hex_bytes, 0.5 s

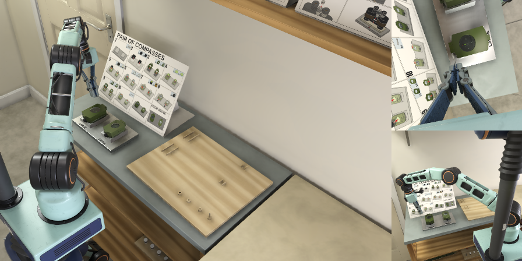R -400 1046 1448, 17 97 -17, -70 -1 -71, 2. Base. Camera 1147, 1 65 76, 100 -2 0

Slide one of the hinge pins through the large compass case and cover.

7767FA96F8148187EDFFF800800800
